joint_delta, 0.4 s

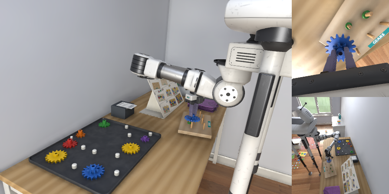R joints -18 99 97 135 88 79 81, 464 -256 113, 0 1 -100, -30 -95 -1, 21. Torso joints 635. Base. Camera 59 761 553, 56 -77 -32, -80 -60 5

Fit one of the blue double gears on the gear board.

R506495507498509496494479 B500500500
